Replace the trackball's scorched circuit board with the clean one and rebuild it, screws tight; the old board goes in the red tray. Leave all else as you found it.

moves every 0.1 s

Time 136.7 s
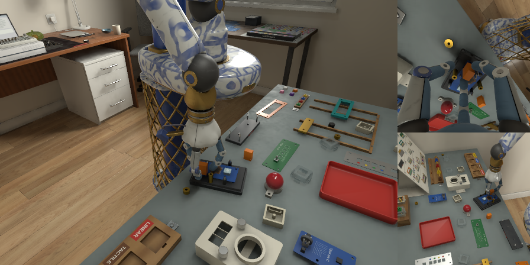C534 R502606368500600500532500595037t500472646i522513647m477513648e464481404

Ri498498500m503499500
Ri498498500m503498500
Ri497499500m502498500
Ri497499500m502498500
Ri497499500m503499500
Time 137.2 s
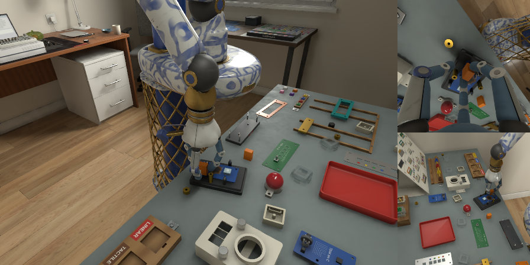C534 R502606368500600500532500595032t500472646i519511648m480511648e464481404

Rm503499500
Ri497499500
Rm503499500
hold
R500499500m503500500
R500494500
R500488500
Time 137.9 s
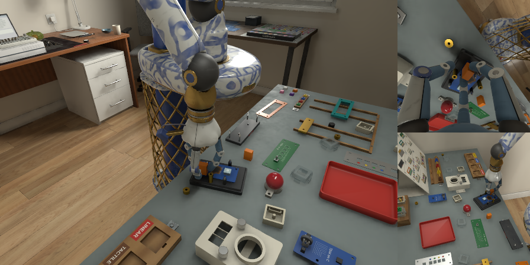C534 R502605368500600500532500595031t500472646i518510649m481511649e464480405

R500482500
R500480498
R500485491500502500500
R500492482500503500500
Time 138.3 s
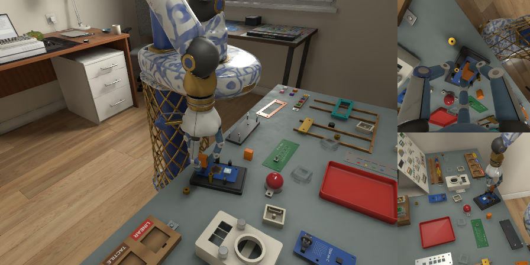C534 R502598368500600500532500595031t500472646i518510649m481511649e463476408

R501499470500504500500e500514489
R501504461500506500500e501522483
R500509458500507500500e504526479
R500513462500506500500e506525480
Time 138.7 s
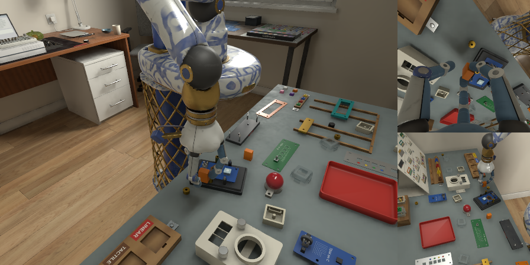C534 R502598354500600500539500592031t500472646i518510649m481511649e464484402

R500517475e506521484
R500517489499502501500e504515489
R500511497e502507495
hold
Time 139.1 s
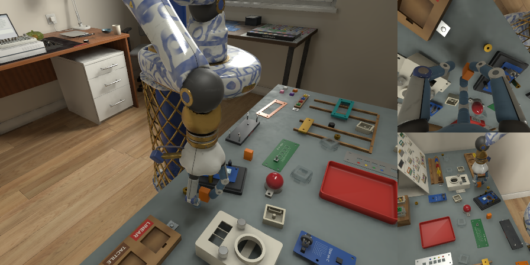C534 R502605345500600501544500590031t500472646i518510649m481511649e466491397

hold
hold
R500507500499501500500
R500515500498502501500
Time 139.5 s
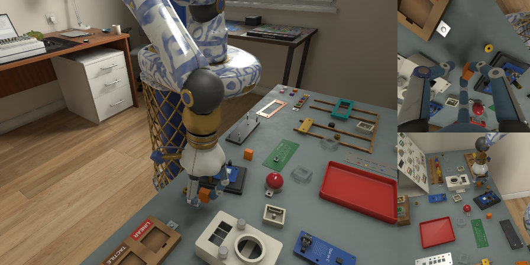C534 R502606345500600500544501590031t500472646i518510649m481511649e466491396

R500515500
R500511501
R500506501
hold
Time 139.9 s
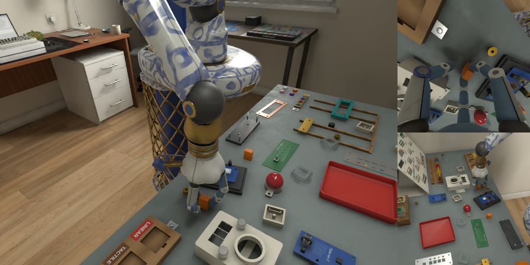C534 R502611345499600498545502589031t500472646i518510649m481511649e467493395

hold
hold
Ri499500500m501500500
Ri499500500m501500500
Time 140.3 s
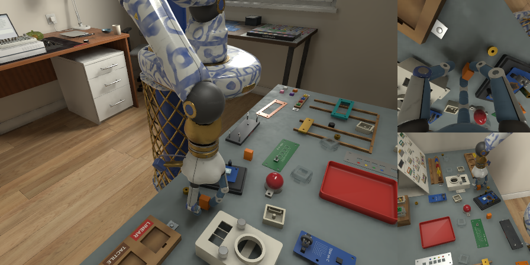C534 R502611345499600498545502589031t500472646i519510649m481511650e467493395

Rt500499500i501500500m499501500
Rt500498500i502501500m498501500
Rt500497500m498501500
Rt500496500i503502500m497502500
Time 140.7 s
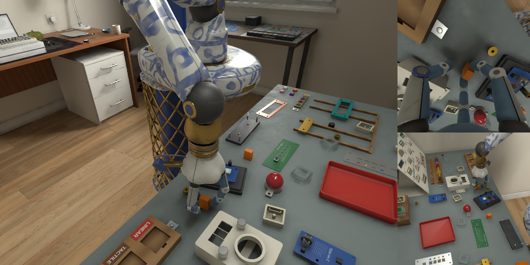C534 R502611345499600498545502589036t500470647i520511649m479512650e467493395

Ri506504498m495503498
Rt500499500i505503498
R500499500t500502500i502502498m497501498
R500494500t500504500m499500499
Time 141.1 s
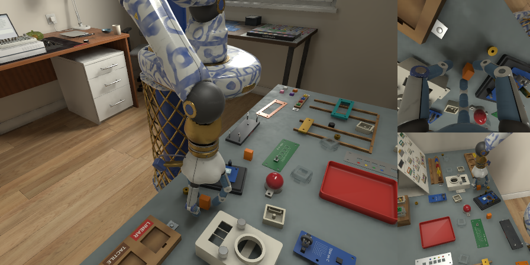C534 R502611345499600498545502589043t500469647i525514647m475514648e467493395

R500487500t500504500m501500499
R500484500
R500485500
R500490500
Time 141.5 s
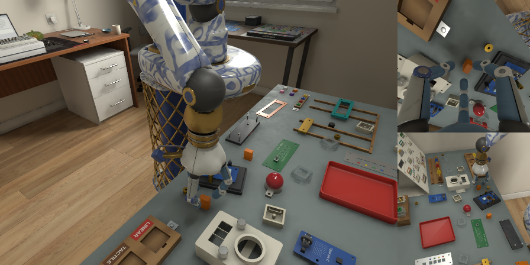C534 R502605345499600498545502589039t500472647i524514647m476514647e467489397

hold
hold
hold
R500495509500503500500t500504500i496498500m504497500
R501491519500507500500t500503499i496498499m504497499
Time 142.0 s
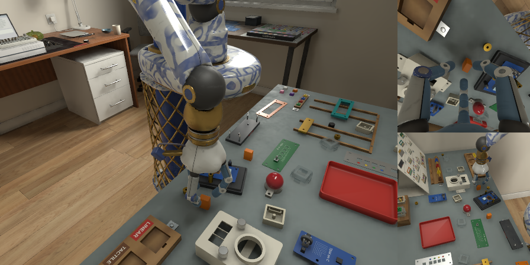C534 R502604347499600498546502589038t500473647i524514647m477514647e467488398

R501492533500512500500t500508497i490494496m510494496
R502496542501516499500t500501500i500499500m501500500e500477515
R502497547501518499500t500504499i494497498m506497498e502477515
R502498546501518499500t500498502i502501502m497502502
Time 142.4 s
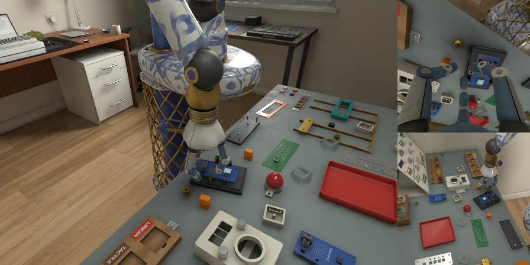C534 R503602360499600498561502579026t500478645i518510645m482510645e468477404

R503498537501514499500t500502500i497498499m503498499
R502499526502510500500t500499502i503502502m496502502
R501500514t500499501
R500500505501502500500
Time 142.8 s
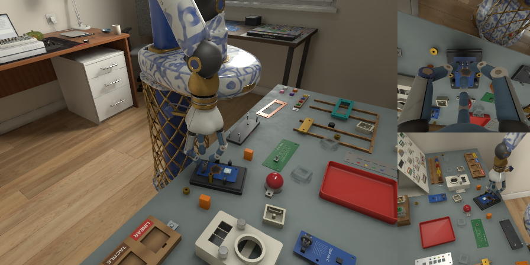C534 R503601375500600500575501566028t500478647i519511646m481511646e470471407

R500500501
hold
R500501500
R500508500
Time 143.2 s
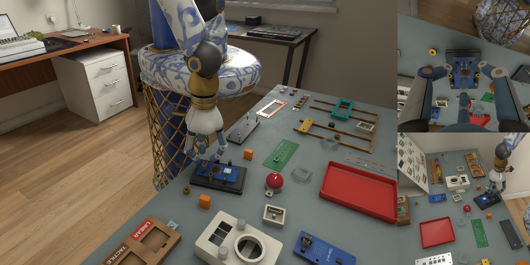C534 R503601375500600500575500566030t500477647i520512647m480512647e470471407

R500515500500499500500
R500517500
R500514500
R500507500
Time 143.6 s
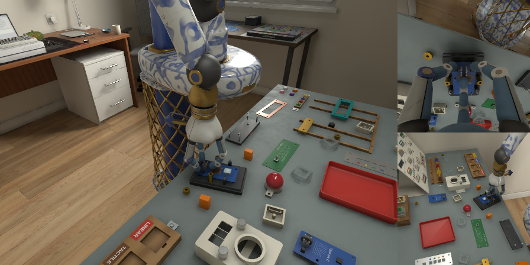C534 R503608375500600500575500566030t500477647i520512647m480512647e471475403

R500502500
hold
hold
Rt500504500i497498500m503498500
Rt500506500i495497500m505497500
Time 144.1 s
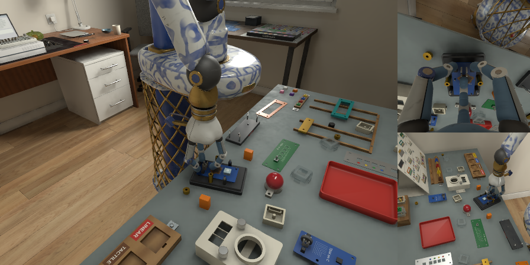C534 R503608375500600500575500566027t500479647i519511647m481511647e472476402

Rt500506500
Rt500506500i495497500m505497500
Rt500506500i495497500m505497500
Rt500506500i495497500m505497500
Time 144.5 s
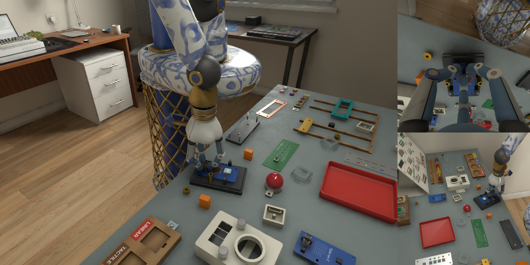C534 R503608375500600500575500566014t500486647i513508647m487508647e472476402

Rt500506499i495497499m505497499
Rt500503498i496498498m504498498
Rt500505497i493496496m507496496
hold
hold
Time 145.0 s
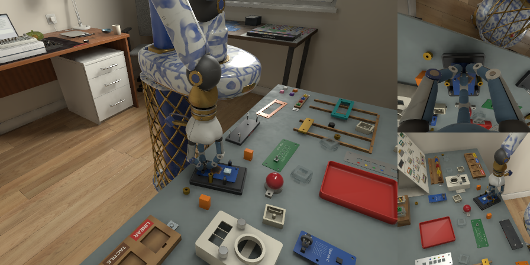C534 R503608375500600500575500566011t500487647i512507647m488507647e472476402

Rm506496497
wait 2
R500494500
R500487500
R500482500
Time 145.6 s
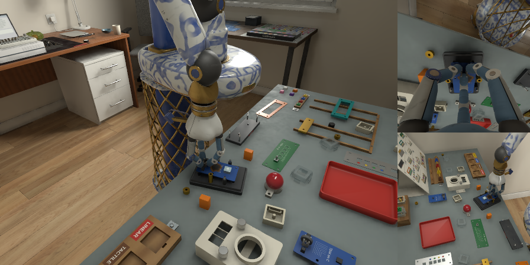C534 R503605375500600500575500566011t500487647i512507647m488507647e471474404

R502480499
R510483498500501500500e500492507
R521488497500502500500e507496500
R535494494500503500500t500504498i495498498m505497497
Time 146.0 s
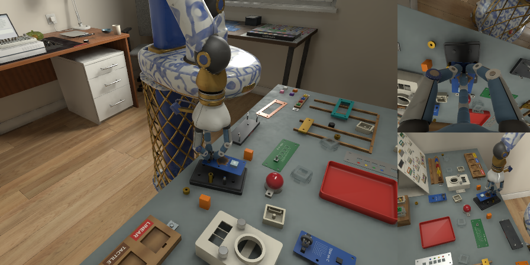C534 R508599374500600500576500565011t500487647i512507647m487507647e472470407

R548498492500503500500i496498498
R555500491500503500500
R556500491500504500500
R555500491500504499500
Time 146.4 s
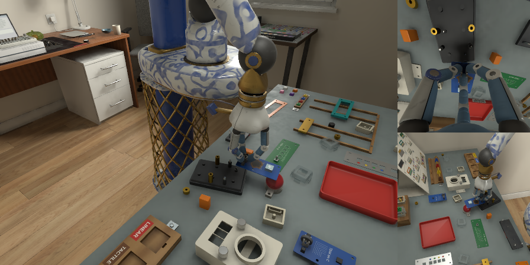C534 R532598371499600500580501561011t500488647i512507647m487507647e486473399

R556500491500504499500
R557500491500503500500
R556499491499504500500e535515485
R556500491499504500500
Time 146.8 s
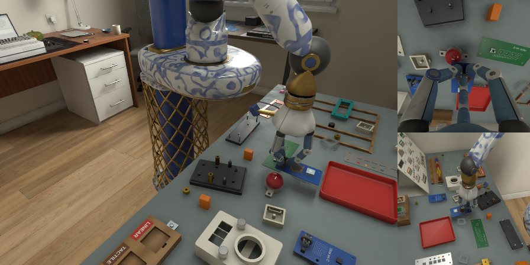C534 R554598368499600500582500557011t500488647i512507647m487507647e501478392

R555500491500504499500
R556500491500503499500
R556500491499504499500
R553504492499504500500
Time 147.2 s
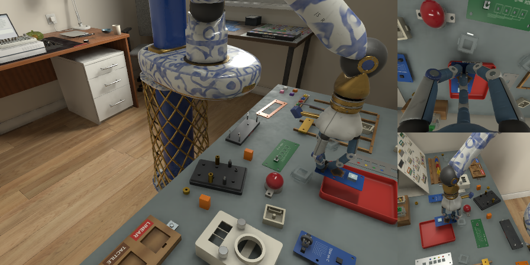C534 R580598364500600501586500551011t500488647i512507647m487507647e517486388

R549508493499503500500
R532516495m507497497
R515520497499501499500i495497497
R504514498m508497496
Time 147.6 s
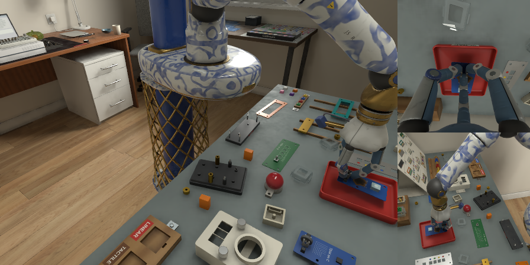C534 R592605362500600500587500549011t500488647i512507647m487507647e530495387

hold
Rt500503499i496498498m506498497
hold
hold
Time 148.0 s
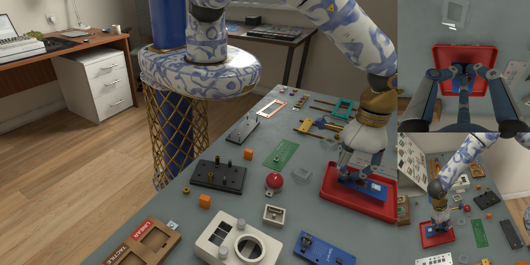C534 R592605362500600500587500549011t500487647i512507647m487507647e530496386

Rm506497497
R500503501499499499500
R500509501497496497500e496503498
R500512501497495497500
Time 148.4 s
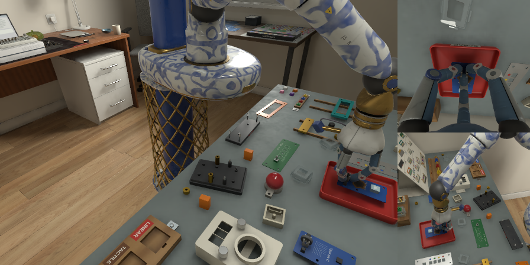C534 R592608362503600497585499552011t500487647i512507647m487507647e529496386

R500511501
R500510501499500499500
R499510500
R500507500
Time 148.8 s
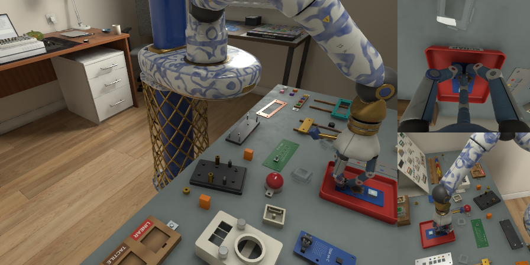C534 R592612362504600496585499553011t500487647i512507647m487507647e530498386

hold
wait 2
Rt500502499i497498499m504498498
Rt500501500i499499500m501499500
Rt500499500i501500500m499500500
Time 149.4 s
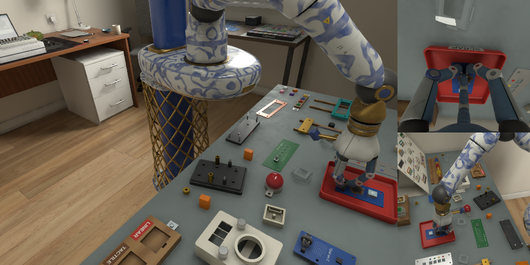C534 R592613362504600496585499553012t500487647i512507647m487507647e530499385

Rt500499500i501501500m499501500
Rt500498500i502501500m499501500
Rt500497500i502501500m498501500
Rt500493500i505503500m495503500
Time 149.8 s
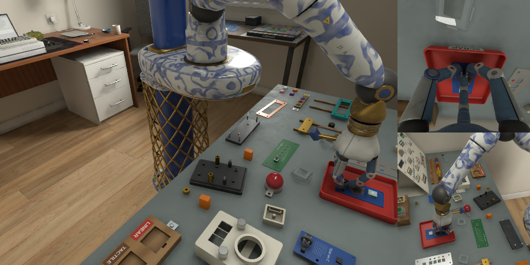C534 R592613362504600496585499553017t500484647i514509647m485509647e530499385

Rt500492500i506503500m494503500
hold
hold
Rt500499499m499501499
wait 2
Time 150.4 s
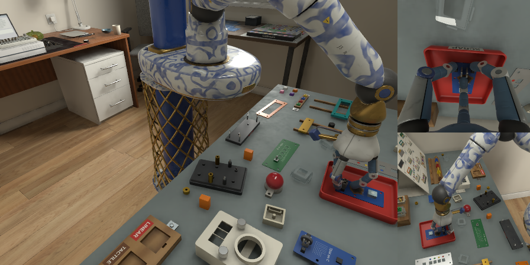C534 R592613362504600496585499553030t500477646i520511647m480512646e530499385

hold
hold
R499488500t500496500i504502499m496502500
R498477499500502500500
R493474492501516500500
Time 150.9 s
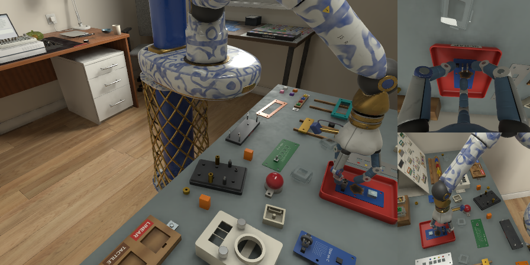C534 R592608362504600496585499552036t500474646i522513646m478513646e529495386

R486481485502531500500i502501500
R480490479502543499500e490492500
R477496476502548499500e491496499
R476499475502551500500e494499499
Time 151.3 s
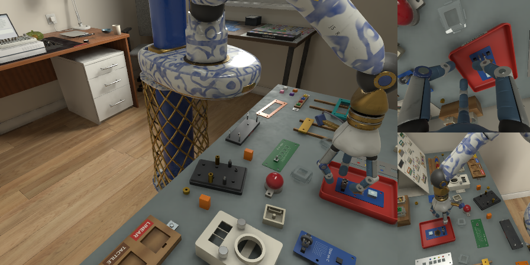C534 R583603353503600497599497489039t500473646i524513646m476514646e525491387

R477500475502552500500
R477500475501552500500
R476500475501551500500
R476500475501551500500
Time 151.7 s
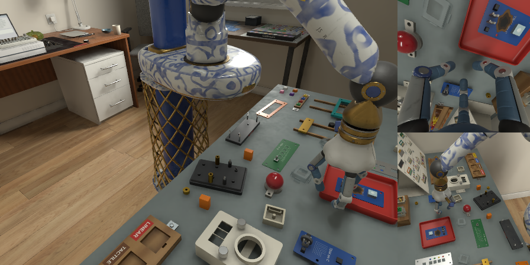C534 R575603344502600498571497430039t500473646i524513646m476514646e524491387

R476500475501551500500
R477500476501551501500e498505498
R477500476501552501500e498507497
R476501475500551501500e499508497
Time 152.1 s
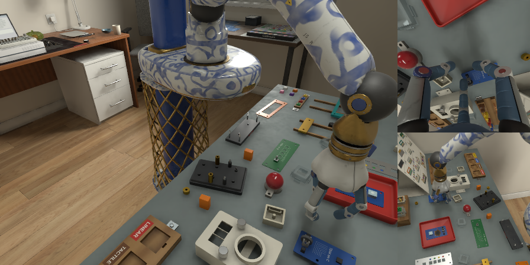C534 R563603332501600500494500400039t500473646i524513646m476514646e523493386

R477500475500550501500
R481500480500542501500
R486500485500532501500
R492500492499517501500
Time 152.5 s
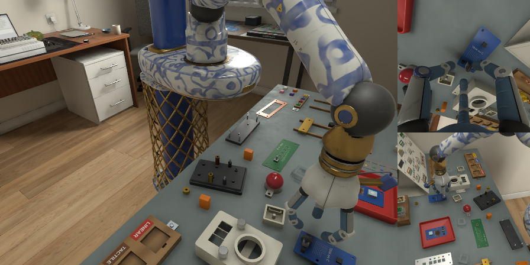C534 R557603324500600500445500416039t500473646i524513646m476514646e524497385

R497500497499506500500
hold
hold
R500508500500498500500
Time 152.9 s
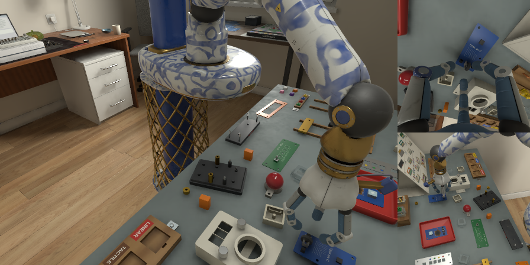C534 R556603323500600500441500419039t500473646i524513646m476514646e524497385

R499517500
R499519500
R499515500
R500508501
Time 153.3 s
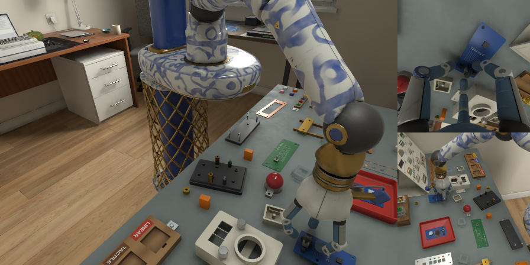C534 R555610323500600500442500419039t500473646i524513646m476514646e524501383

hold
R500500500
hold
Ri497499501m503499501
hold
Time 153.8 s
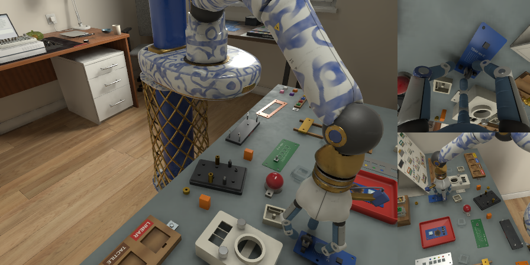C534 R555611323500600500442500419037t500473646i523513647m477513647e524502383

hold
Ri498498501m502498501
Ri498498500m502498500
Ri498498500m502498500
Ri497499500m503499500
Ri497499500m503499500
Rm503499500
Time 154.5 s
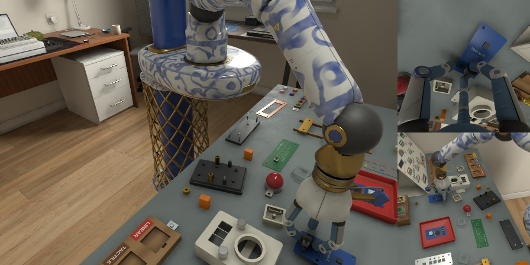C534 R555611323500600500442500419030t500473646i518511648m482511648e524502383

Ri497499500m502498500
Ri497499500m502498500
Rm503498500
Ri497499500m503499500
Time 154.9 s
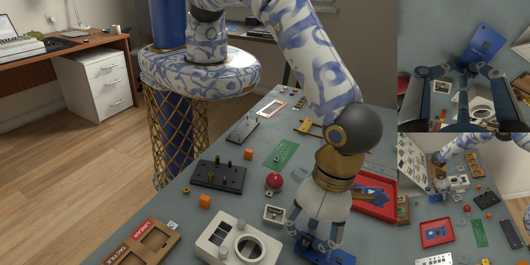C534 R555610323500600500442500419029t500473646i517510648m482509648e524502383

R500499500
R500493500i497499500
R500487500
R500481500
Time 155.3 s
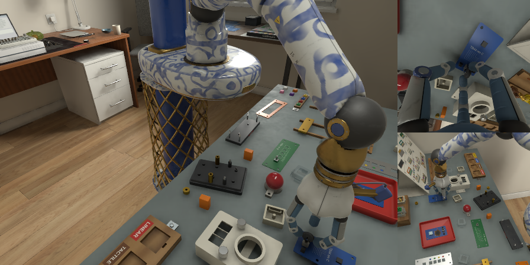C534 R555607323500600500442500419029t500473646i517510649m482509649e524500384

R501479502
R507483508
R516489516501499500500
R527496527501498500500
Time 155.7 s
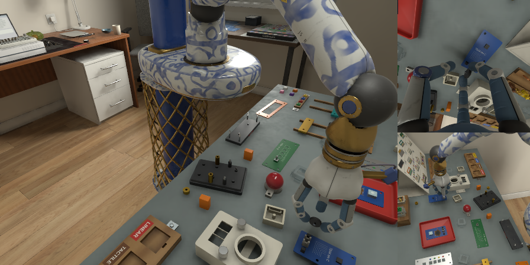C534 R559601327500600500442500418028t500473646i517510649m482509649e525493386

R534500536500498500500e517484511
R538501541500498500500e520484513
R540501542500498500500e523486514
R541501542e525489514
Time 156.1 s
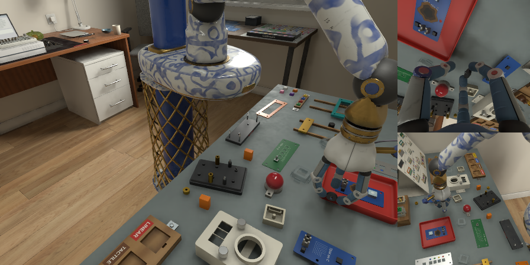C534 R574601343500600500445500417028t500473646i517510649m482509649e534487392

R540501542500498500500e525491515
R538501540e525494515
R536502537500498500500e524497514
R527508528
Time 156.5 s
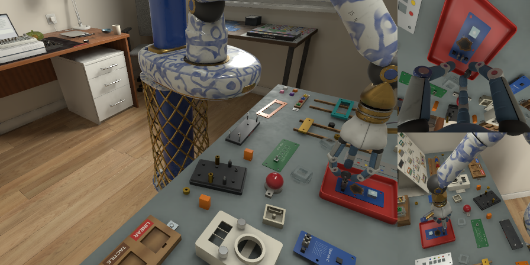C534 R592602362500600499447499415028t500473646i517510649m482509649e544484398

R516513517501499500500
R506510507
R502504502
hold
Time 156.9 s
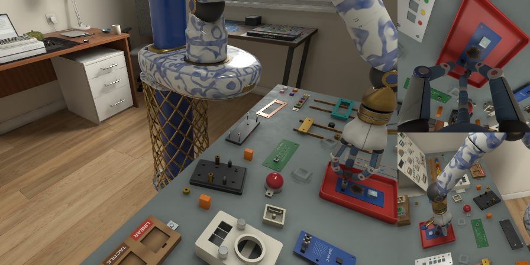C534 R594606365500600500448500415028t500473646i517510649m482509649e548486399

hold
hold
hold
R500505499
R499510498501499499500
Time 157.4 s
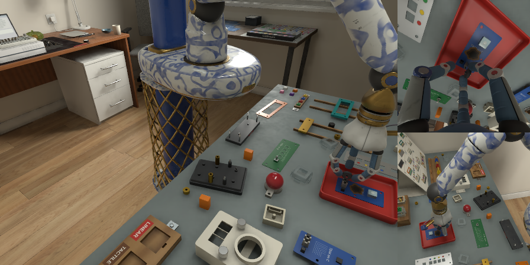C534 R594607365500600500448500415028t500473646i517510649m482509649e548486399

R499511498
R500508499
R501507500
R500507500
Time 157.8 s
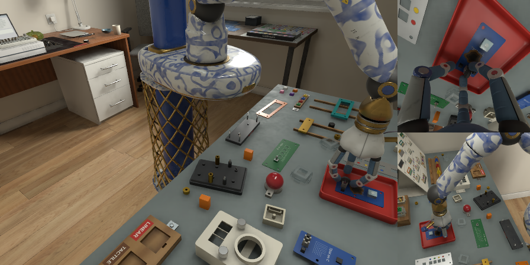C534 R594611364501600501448502414028t500473646i517510649m482509649e548490397

hold
R500501500
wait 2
Ri498500499m502500499
Ri499500500m501500500
Ri501500500m499500500
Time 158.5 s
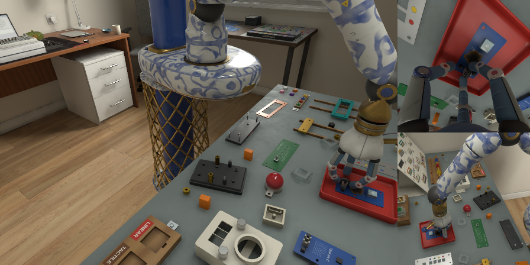C534 R594612364501600501448501414029t500473646i518510649m482509649e549490397

Rt500498500i501501500m499501500
Rt500497500i502501500m498501500
Rt500497500i502502500m498502500
Rt500495500i505503499m495503499
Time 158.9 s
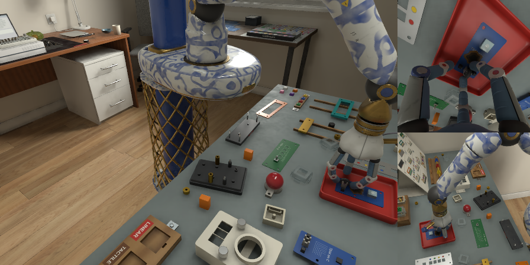C534 R594612364501600501448501414033t500470646i519510649m480510649e549490397

Rt500497500i507504498m494504498
Rt500499500i505503498m496503498
R500494500t500503500
R500486500t500504500i500500499
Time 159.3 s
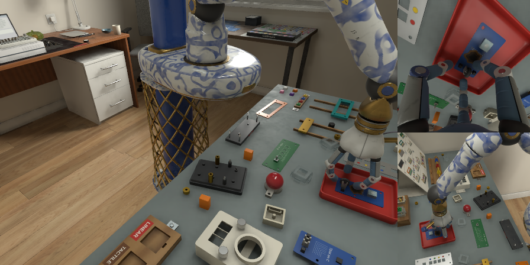C534 R594610364501600501448501414042t500469646i525514647m475514647e548490397

R500481500t500504500m501500500
R500481500
R500486500
hold
